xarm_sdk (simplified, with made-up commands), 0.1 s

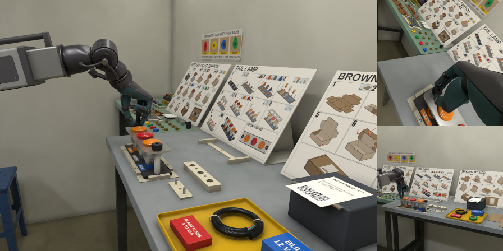R 641 142 86, 0 0 -100, 72 70 0, 17, tips 11 31 121, 24 62 123, 7 64 123, -8 29 71, -16 30 61. Base. Camera 727 -732 282, 9 97 -23, 100 -9 3
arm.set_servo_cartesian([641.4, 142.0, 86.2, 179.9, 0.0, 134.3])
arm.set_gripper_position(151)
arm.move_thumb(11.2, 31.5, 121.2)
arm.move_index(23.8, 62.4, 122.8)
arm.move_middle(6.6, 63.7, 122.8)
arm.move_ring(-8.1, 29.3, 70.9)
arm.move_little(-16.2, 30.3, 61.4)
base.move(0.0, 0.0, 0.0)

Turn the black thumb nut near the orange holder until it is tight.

arm.set_servo_cartesian([641.1, 141.6, 86.2, 179.9, 0.1, 122.8])
arm.set_gripper_position(12)
arm.move_thumb(19.2, 53.5, 112.2)
arm.move_index(21.8, 51.4, 119.8)
arm.move_middle(5.6, 50.7, 116.8)
arm.move_ring(-8.1, 28.3, 66.9)
arm.move_little(-16.3, 29.9, 58.6)
